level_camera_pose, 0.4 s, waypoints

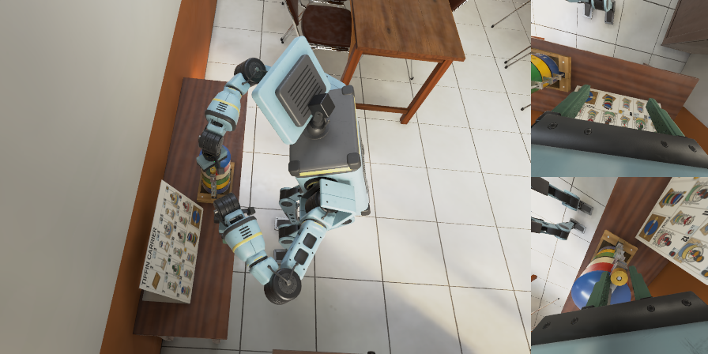R -86 1308 721, 0 100 1, -76 0 -64, 34. L -16 1316 482, 0 100 1, -4 1 -100, 100. Base. Camera 1586, 9 88 47, 100 -10 0
R479827430500600501424500436034 L496829370500600501496501400100 B500500500

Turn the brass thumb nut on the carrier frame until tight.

R478827430500600500497500400034 L496829370501600501496501400100
